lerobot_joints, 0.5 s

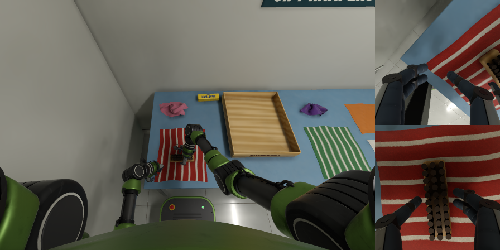R joints -24 18 51 30 -102 15, 416 36 33, -3 31 -95, 100 0 -3, 60, tips 0 -39 146, 12 38 146, -12 38 146. L joints 5 -30 107 38 -56 112, 301 183 72, 0 0 -100, 67 -74 0, 36, tips 0 27 145, 12 -26 147, -12 -26 147. Torso joints 810. Base. Head 0 60. Camera 99 1 998, 50 0 -87, 0 -100 0
{"right_j1.pos": -24.4, "right_j2.pos": 17.6, "right_j3.pos": 50.5, "right_j4.pos": 30.1, "right_j5.pos": -102.0, "right_j6.pos": 14.9, "right_grip.pos": 47, "right_thumb_x.pos": 0.0, "right_thumb_y.pos": -39.3, "right_thumb_z.pos": 145.8, "right_index_x.pos": 11.5, "right_index_y.pos": 37.5, "right_index_z.pos": 146.4, "right_middle_x.pos": -11.5, "right_middle_y.pos": 37.6, "right_middle_z.pos": 146.5, "left_j1.pos": 4.7, "left_j2.pos": -29.8, "left_j3.pos": 107.1, "left_j4.pos": 37.8, "left_j5.pos": -56.3, "left_j6.pos": 112.0, "left_grip.pos": 28, "left_thumb_x.pos": 0.0, "left_thumb_y.pos": 26.7, "left_thumb_z.pos": 145.5, "left_index_x.pos": 11.5, "left_index_y.pos": -26.2, "left_index_z.pos": 146.6, "left_middle_x.pos": -11.5, "left_middle_y.pos": -26.2, "left_middle_z.pos": 146.6, "t1.pos": 809.7, "forward.pos": 0.0, "left.pos": 0.0, "turn_left.pos": 0.0, "pan.pos": 0.0, "tilt.pos": 60.3}

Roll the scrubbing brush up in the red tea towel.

{"right_j1.pos": -23.3, "right_j2.pos": 12.1, "right_j3.pos": 64.1, "right_j4.pos": 33.6, "right_j5.pos": -106.7, "right_j6.pos": 23.3, "right_grip.pos": 48, "right_thumb_x.pos": 0.0, "right_thumb_y.pos": -39.6, "right_thumb_z.pos": 145.9, "right_index_x.pos": 11.5, "right_index_y.pos": 37.9, "right_index_z.pos": 146.4, "right_middle_x.pos": -11.5, "right_middle_y.pos": 37.5, "right_middle_z.pos": 146.5, "left_j1.pos": 4.7, "left_j2.pos": -29.8, "left_j3.pos": 107.1, "left_j4.pos": 37.8, "left_j5.pos": -56.3, "left_j6.pos": 112.0, "left_grip.pos": 28, "left_thumb_x.pos": 0.0, "left_thumb_y.pos": 26.6, "left_thumb_z.pos": 145.5, "left_index_x.pos": 11.5, "left_index_y.pos": -26.4, "left_index_z.pos": 146.7, "left_middle_x.pos": -11.5, "left_middle_y.pos": -26.4, "left_middle_z.pos": 146.6, "t1.pos": 809.7, "forward.pos": 0.0, "left.pos": 0.0, "turn_left.pos": 0.0, "pan.pos": -0.1, "tilt.pos": 60.2}
